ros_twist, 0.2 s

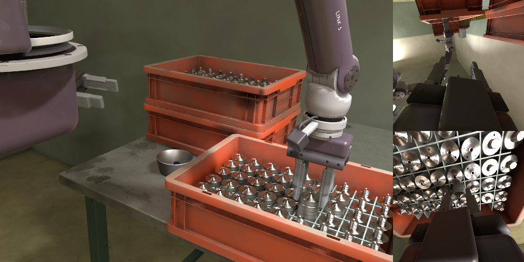R 502 -339 108, -1 1 -100, 3 -100 -1, 35. L 444 121 227, 32 -95 -3, 91 30 28, 60. Camera -93 -479 446, 78 51 -36, 56 -83 3

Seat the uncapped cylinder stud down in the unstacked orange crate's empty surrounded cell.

right_twist: {linear: {x: 0.000, y: -0.001, z: -0.049}, angular: {x: 0.00, y: 0.00, z: 0.00}}
right_gripper: {position: 0.025}
left_twist: {linear: {x: 0.000, y: 0.000, z: 0.000}, angular: {x: 0.00, y: 0.00, z: 0.00}}
left_gripper: {position: 0.060}
